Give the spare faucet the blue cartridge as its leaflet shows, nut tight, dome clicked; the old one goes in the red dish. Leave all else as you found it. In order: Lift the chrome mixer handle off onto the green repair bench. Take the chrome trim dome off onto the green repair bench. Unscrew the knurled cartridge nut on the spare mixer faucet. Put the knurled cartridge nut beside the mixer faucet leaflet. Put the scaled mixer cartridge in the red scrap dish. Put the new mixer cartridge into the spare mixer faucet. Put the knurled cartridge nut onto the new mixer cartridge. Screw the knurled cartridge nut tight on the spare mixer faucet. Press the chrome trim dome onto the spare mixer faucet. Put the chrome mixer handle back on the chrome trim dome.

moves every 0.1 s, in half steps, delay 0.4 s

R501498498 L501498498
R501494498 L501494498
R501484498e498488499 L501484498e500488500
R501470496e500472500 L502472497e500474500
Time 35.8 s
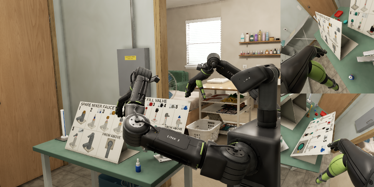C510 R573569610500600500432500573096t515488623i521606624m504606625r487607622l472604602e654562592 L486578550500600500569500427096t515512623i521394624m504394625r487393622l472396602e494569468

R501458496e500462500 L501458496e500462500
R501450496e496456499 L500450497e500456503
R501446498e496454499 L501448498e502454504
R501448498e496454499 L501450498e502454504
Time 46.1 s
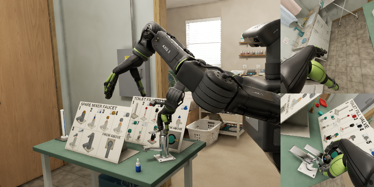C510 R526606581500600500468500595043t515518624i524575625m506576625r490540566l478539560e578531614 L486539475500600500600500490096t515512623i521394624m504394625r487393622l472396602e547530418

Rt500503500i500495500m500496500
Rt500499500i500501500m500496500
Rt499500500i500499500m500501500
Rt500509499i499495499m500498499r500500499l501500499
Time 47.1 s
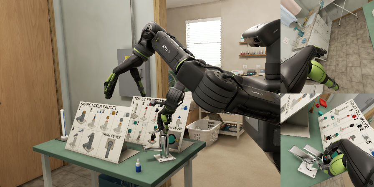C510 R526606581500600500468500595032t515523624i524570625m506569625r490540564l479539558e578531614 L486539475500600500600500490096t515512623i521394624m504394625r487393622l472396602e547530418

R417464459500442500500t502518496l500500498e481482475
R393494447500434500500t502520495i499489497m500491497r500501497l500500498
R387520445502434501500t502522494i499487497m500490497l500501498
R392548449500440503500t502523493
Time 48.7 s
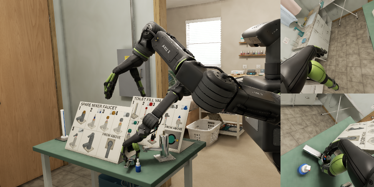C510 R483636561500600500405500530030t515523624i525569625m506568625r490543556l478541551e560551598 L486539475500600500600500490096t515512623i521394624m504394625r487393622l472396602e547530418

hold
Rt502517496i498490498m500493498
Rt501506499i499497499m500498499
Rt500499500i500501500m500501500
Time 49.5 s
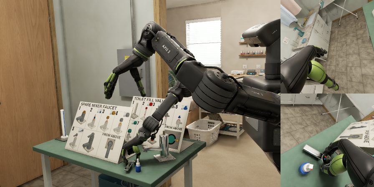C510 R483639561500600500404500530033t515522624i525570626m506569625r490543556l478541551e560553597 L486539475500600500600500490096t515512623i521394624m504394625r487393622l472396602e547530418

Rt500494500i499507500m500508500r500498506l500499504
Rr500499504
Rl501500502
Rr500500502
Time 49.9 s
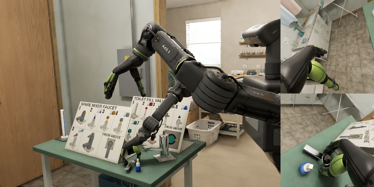C510 R483639561500600500404500530056t515511624i524583626m506582625r490542558l478540553e560553597 L486539475500600500600500490096t515512623i521394624m504394625r487393622l472396602e547530418

Rr500500502l500500502
R502490501r500500502l500500502
R503466500r500500502
R503436500500498500500r500500502
R510402502500494500500l501500501
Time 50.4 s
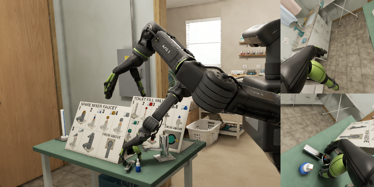C510 R483639561500600500404500530059t515510624i524584626m506584625r490541563l479540557e560553597 L486539475500600500600500490096t515512623i521394624m504394625r487393622l472396602e547530418

R523380509500488500500r500499501
R545376519500482500500
R567384530500478500500
R587404539500474500500e588452573
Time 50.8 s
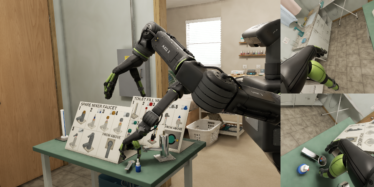C510 R484627561500600500404500528059t515510624i524584626m506584625r490541566l478540559e562546600 L486539475501600500600499490096t515512623i521394624m504394625r487393622l472396602e547530418

R602426547498470499500
R615450551500466497500
R620472552500464497500
R609504547501462498500
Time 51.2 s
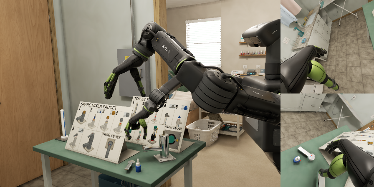C510 R494605566499600500401499515059t515510624i524584626m506584625r490540566l479540559e572535610 L486539475501600500600500490096t515512623i521394624m504394625r487393622l472396602e547530418

R587534536500466500500
R551554521500480497500
R517560507500492497500
R501560498
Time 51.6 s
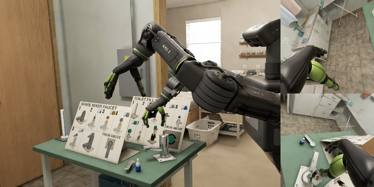C510 R518596577499600500400499490059t515510624i524584626m506584625r490540566l479540559e597534627 L487539475500600500600500490096t515512623i521394624m504394625r487393622l472396602e547530418

R501552496
R504530498
hold
hold
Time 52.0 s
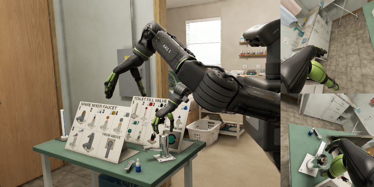C510 R526609581500600500403500477059t515510624i524584626m506584625r490540566l479540559e609544633 L486539475500600500600500490096t515512623i521394624m504394625r487393622l472396602e547530418

hold
Rt500505500i500496500m500495500
hold
Rt500505500i500496500m500495500
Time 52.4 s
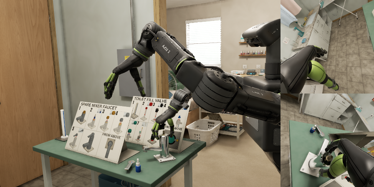C510 R527613581500600500403500477059t515510624i524584626m506584625r490540566l479540559e609545633 L487539475500600500600500490096t515512623i521394624m504394625r487393622l472396602e547530418

Rt500504500i500495500m500495500
Rt500504500i500495500m500495500
Rt500504500i500494500m500501500
Rt500504500i500500499m500501500
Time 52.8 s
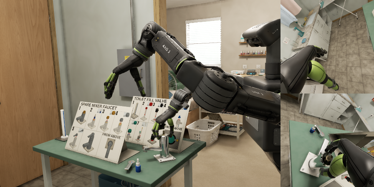C510 R527613581500600500403500477051t515514624i524580626m506579625r490540566l479540559e609545633 L486539475500600500600500490096t515512623i521394624m504394625r487393622l472396602e547530418

Rt500508499i499495499m500495499
Rt502527493i498484497m499485496r500500498l500500498
Rt505543483i498474494m499476492r500500497
R501496498t506547479i497472492m499474490r500500497l500500497
R501486498t506548478i497471491m500473490r500500497
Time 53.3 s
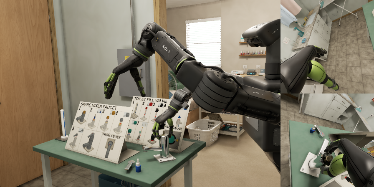C510 R527613581500600500403500477045t515518625i524578625m506579626r490540566l479540559e609545633 L486539475500600500600500490096t515512623i521394624m504394625r487393622l472396602e547530418

R501472498r500500497l501501498
R501450498r500500497l501501498
R502436497500504500500t506548477r500500497l500501498
R500432493500520500500
R498442486500540500500r500501497l500500498
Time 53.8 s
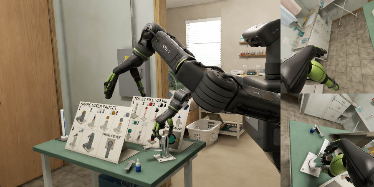C510 R526612581500600500403500477040t515521624i525575625m507576625r490540562l479540556e609545633 L486539475501600500600500490096t515512623i521394624m504394625r487393622l472396602e547530418

R489460473501564498500e440474478
R483480461501580498500t507548477l500501498
R479496449500588500500
R476504444502592501500r499501499l500501499
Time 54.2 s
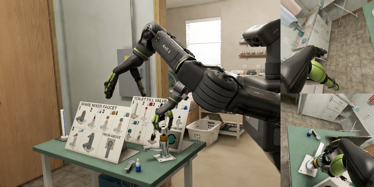C510 R527601580500600500401500483040t515521624i526575625m507576625r490540559l479541554e610543633 L487539475500600500600500490096t515512623i521394624m504394625r487393622l472396602e547530418

R476514444503594500500
R478524443501592498500e380478385
R478538443500592500500t507548477r500502499e393498381
R478550448500592500500e406528386
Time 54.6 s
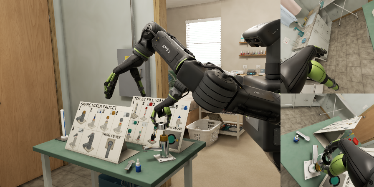C510 R522596572500600499411500545040t515521624i526575625m507576625r490541557l478542552e586534621 L486539475500600500600500490096t515512623i521394624m504394625r487393622l472396602e547530418

R480574452500592500500e420550391
R482594456500588500500e434566395
R487608466502576501500e452582415
R493608483502556501500e471584441
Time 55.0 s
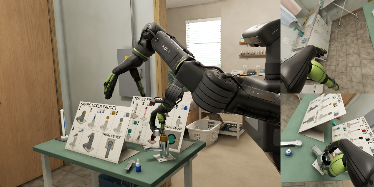C510 R517603560500600500460500592040t516521624i526575625m507576625r490542556l478542551e563534597 L486539475500600500600500490096t515512623i521394624m504394625r487393622l472396602e547530418

R499592494499534502500e483568461
R502566501
R503542502499502502500
R503526502
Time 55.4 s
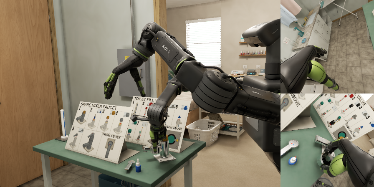C510 R513620552501600500514499599040t516521624i526575625m507576625r490543556l478542551e553545582 L486539474500600500600500490096t515512623i521394624m504394625r487393622l472396602e547530418

R502512501
hold
hold
Rt505540484i495477494m498479493
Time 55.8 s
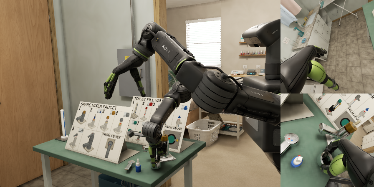C510 R513637551500600500529500596040t516521624i526575625m507576625r490543556l478542551e551556577 L486539474500600500600500490096t515512623i521394624m504394625r487393622l472396602e547530418

Rt502517496i498491498m499491498
Rt500499500i501501500m501501500
Rt500497500i502503500m501503500
Rt500496500i501504500m501505500
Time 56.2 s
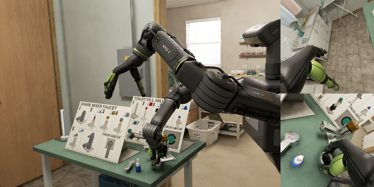C510 R513638551500600500529500596040t516521624i526575625m507576625r490543556l478542551e551557577 L487539474500600500600500490096t515512623i521394624m504394625r487393622l472396602e547530418

Rt499489500i499510500m500510500r500499502l500499501
Rt499491500i498507500m499507500r500498506l501497503
Rt499496500i498501500m499501500r500499504l501497504
Rm499497500r500499503l501499505
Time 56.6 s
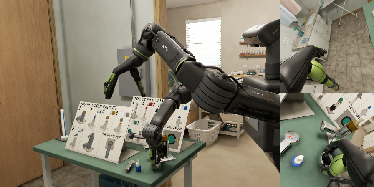C510 R513638551500600500529500596046t516518624i526578625m507579625r490543556l478542551e551557577 L486539474500600500600500490096t515512623i521394624m504394625r487393622l472396602e547530418

R502496501t500502500r500498504l500500504
R502492501l500500503
R502470501m500499500r500499503
R502442501500504500500l500500502
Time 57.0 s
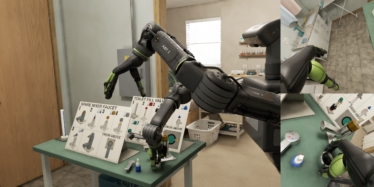C510 R513638551500600500529500596059t515510624i524583625m506584625r490541561l479539556e551557577 L486539474500600500600500490096t515512623i521394624m504394625r487393622l472396602e547530418

R504410505500522500500r500501501
R509388511500542500500r500501501e507428505
R513386526500564500500r500501501e513416506
R518394537500580500500e517442521
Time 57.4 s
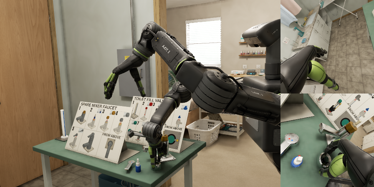C510 R513634551500600500529500596057t515511624i524582625m506583625r490539564l478539559e551556577 L486539474501600500600500490096t515512623i521394624m504394625r487393622l472396602e547530418

R523414548498588499500e519474540
R525436552498588499500e520490548
R525452554500590500500
R527464553500590500500
